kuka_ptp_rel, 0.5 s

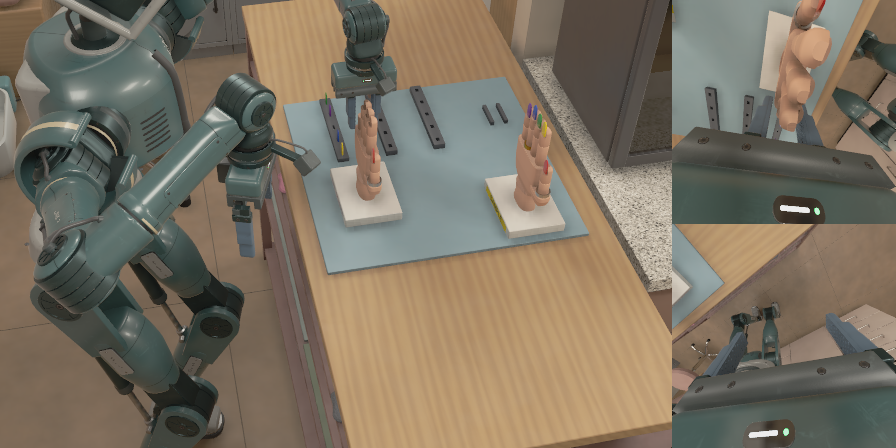R joints 129 64 -92 110 -61 114 -128, 353 -298 1219, 0 0 -100, 0 -100 0, 110. L joints 113 38 -108 103 107 -83 -8, 450 152 1053, 0 0 -100, -94 -35 0, 32. Torso joints 423. Base. Camera 619 -1283 2215, -11 70 -70, 99 15 0

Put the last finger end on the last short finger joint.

R: PTP_REL {A1 -0.03, A2 -0.03, A3 -0.03, A4 0.09, A5 -0.01, A6 -0.08, A7 0.08}
L: PTP_REL {A1 3.10, A2 2.26, A3 0.79, A4 -0.40, A5 2.43, A6 -3.18, A7 -2.41}
